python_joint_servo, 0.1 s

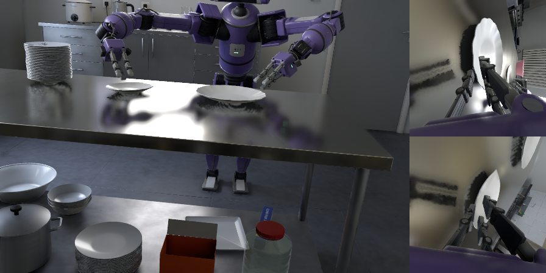R joints 101 87 -76 52 -29 55 -161, 792 -471 684, 58 50 -64, 49 42 76, 13. L joints 125 82 -102 97 -45 14 49, 763 127 688, 54 -64 -55, 35 -42 84, 19. Torso joints 255. Camera 2426 11 989, -95 -7 -32, -9 99 6
right.servo_j([1.768, 1.526, -1.332, 0.908, -0.510, 0.959, -2.818])
right.gripper.move(0.013)
left.servo_j([2.185, 1.432, -1.784, 1.698, -0.777, 0.252, 0.851])
left.gripper.move(0.019)
torso.move(0.255)

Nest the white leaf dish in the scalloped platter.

right.servo_j([1.752, 1.504, -1.329, 0.903, -0.509, 0.931, -2.819])
